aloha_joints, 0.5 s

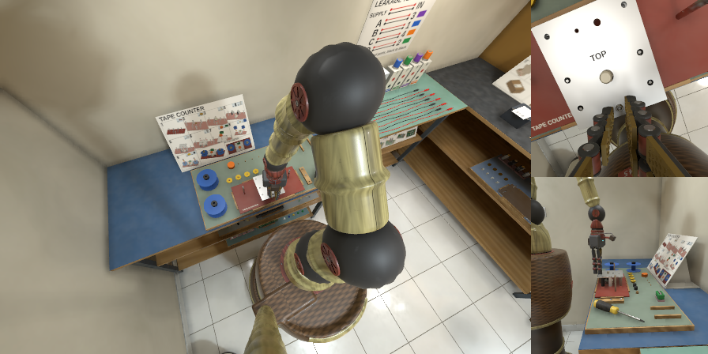R joints 9 -5 43 124 -1 18 -163, 348 -48 900, 0 0 -100, -42 -91 0, 14. Torso joints 254. Camera 33 160 1728, 43 -23 -87, -47 -88 0
[0.149, -0.088, 0.753, 2.162, -0.011, 0.312, -2.849, 0.10, 0.254]

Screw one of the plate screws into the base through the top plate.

[0.151, -0.085, 0.753, 2.160, -0.012, 0.313, -2.891, 0.05, 0.254]
